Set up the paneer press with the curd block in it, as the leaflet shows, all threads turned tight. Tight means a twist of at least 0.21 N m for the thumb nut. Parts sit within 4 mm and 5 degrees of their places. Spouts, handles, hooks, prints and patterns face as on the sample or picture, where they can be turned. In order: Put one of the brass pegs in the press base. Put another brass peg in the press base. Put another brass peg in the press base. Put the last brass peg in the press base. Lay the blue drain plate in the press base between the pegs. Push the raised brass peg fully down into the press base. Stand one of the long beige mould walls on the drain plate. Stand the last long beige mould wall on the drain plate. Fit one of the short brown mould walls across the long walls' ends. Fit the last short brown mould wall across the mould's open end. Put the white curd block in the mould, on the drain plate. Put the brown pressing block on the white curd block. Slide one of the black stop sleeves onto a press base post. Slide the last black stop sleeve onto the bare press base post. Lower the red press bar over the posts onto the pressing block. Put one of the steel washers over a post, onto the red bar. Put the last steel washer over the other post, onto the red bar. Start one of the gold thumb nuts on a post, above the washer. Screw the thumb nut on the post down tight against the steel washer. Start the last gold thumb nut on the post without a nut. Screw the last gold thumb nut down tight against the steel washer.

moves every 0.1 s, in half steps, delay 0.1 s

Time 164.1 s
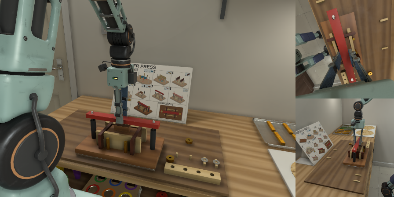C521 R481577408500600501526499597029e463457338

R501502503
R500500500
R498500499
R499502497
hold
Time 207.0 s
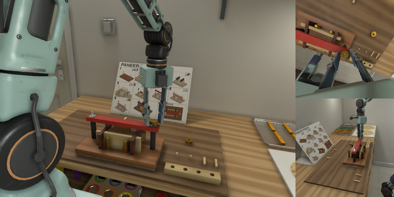C521 R510574401500600501589499546039e468458338

R500500500500392500500
R500500500501392498500
R500500500501392498500
R500500500500392500500
R500500500500396500500
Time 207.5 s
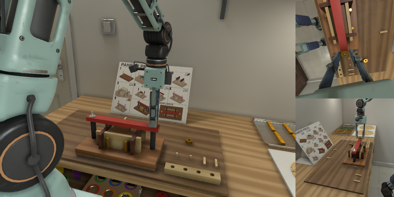C521 R510574401501600501506499600039e470458336

R500500500500412500500
R500500500500436500500
R500500500500466500500
R500500500500488500500
hold
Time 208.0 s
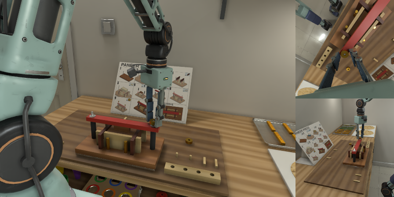C521 R510574401501600501441500580039e472458335

hold
R500500500500508500487
R500502500500518500500
R500502500500534500500
R500500500500554500500
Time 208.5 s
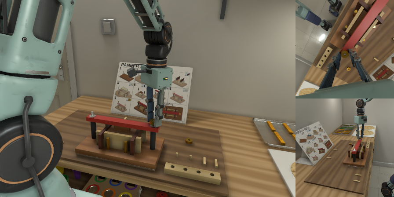C521 R510575401501600501445500584029e472458336

R500500500500578500500
R500500500500598500500
R500500500500606500500
R500500500500606500500
R500500500500608500500
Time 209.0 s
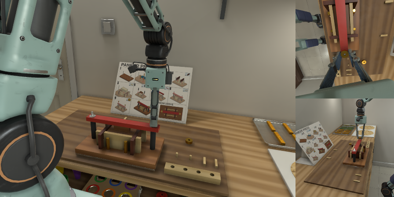C521 R510575401501600501518499598029e470458337

R500500500500608500500
R500500500500608500500
R500500500500608500500
R500500500500608500500
R500500500500606500500
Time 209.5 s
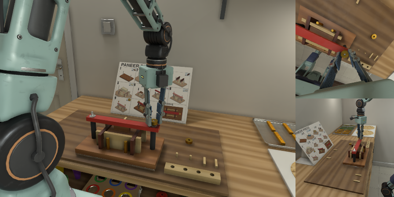C521 R510575400501600500594499535029e468458338

R502500501500608500500
R502500501500608500500
R502500501500608500500
R502500501501608498500
R502500501501608498500
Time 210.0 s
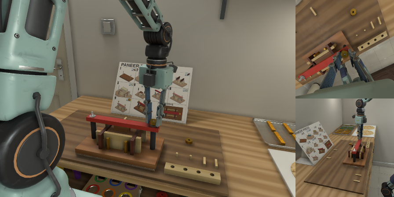C521 R510575401500600500579500438029e466458340

R502500501500608500500
R502500501500608500500
R502500501501608498500
R502500501501608498500
R502500501500608500500
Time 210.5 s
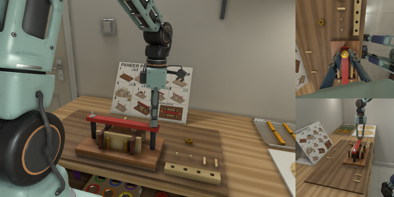C521 R510575401501600500489500401029e463458342

R502500501500608500500
R502500501500608500500
R502500501500608500500
R500498500500608500500
R500498500500608500500
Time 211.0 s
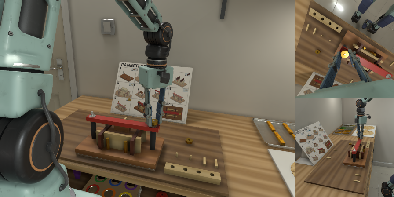C521 R510575401500600501409501458029e460459344

R500498500500604500500e480504512
R500498500500588500500
R500498500500562500510
hold
R500500500498496499500
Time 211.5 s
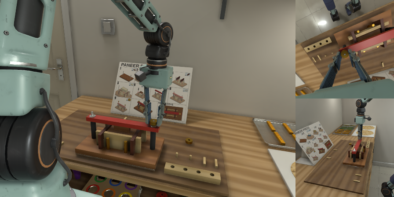C521 R510575401500600501409500541029e456460347

R500502500498468499500
R500502500500446500500
R501500498500420500500
R501500498500402500500
R500500500500396500500
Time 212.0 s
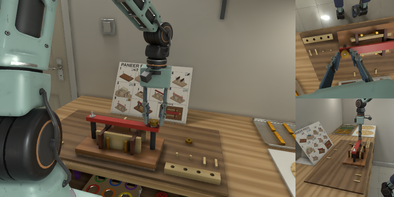C521 R510575401501600500400501505039e458459346

R500500500500392500500
R500500500500392500500
R500500500500390500500
R500500500500390500500
R500500500500392500500
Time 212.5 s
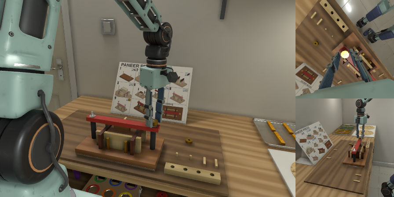C521 R510575401501600500442501418039e461459343

R500500500500392500500
R498500499500392500500
R498500499500394500500
R500500500500392500500
R500500500500392500500
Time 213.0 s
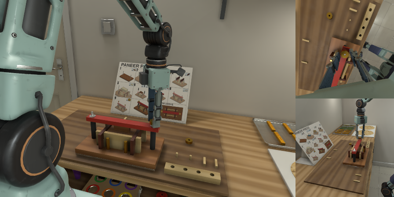C521 R510575401501600501540500408039e464458341

R500500500500394500500
R500500500498392499500
R500500500498392499500
R500500500500394500500
R500500500500392500500
